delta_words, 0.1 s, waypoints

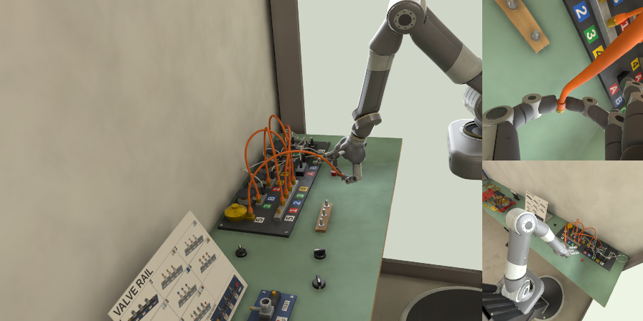R 268 934 1598, -31 93 20, -51 -34 79, 9, tips 0 -19 158, 30 101 174, 0 13 160, -30 98 175. Base. Camera 1019, -6 46 89, 99 12 0

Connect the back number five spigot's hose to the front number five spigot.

R left 75 up 25 near 54 tipnear 8 cw 2 tipleft 21 close 9t500525482i500497501m500462468r500497501 B500500500
